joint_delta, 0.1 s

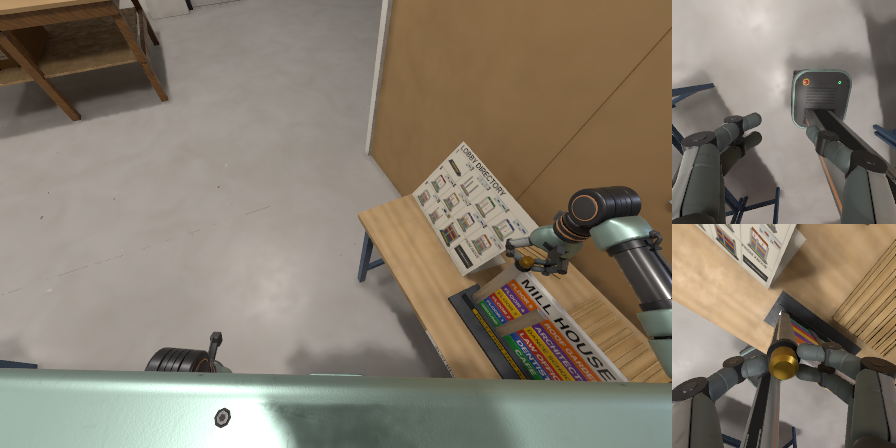R joints 1 51 100 52 -97 125, 420 -471 329, 0 0 -100, -46 -89 0, 27, tips 0 -25 130, 12 20 131, -12 18 130. L joints -52 4 139 1 -87 91, 152 251 241, 0 3 -100, -4 -100 -3, 49, tips 0 34 146, 12 -32 146, -12 -32 146. Torso joints 923. Base. Camera 122 0 942, 55 1 -83, 2 -100 0

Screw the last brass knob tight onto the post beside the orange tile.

R501499499499501219499t500501499i500501500m500501500 L500500500500500500501t500500500i500500500m500500500 B500500500
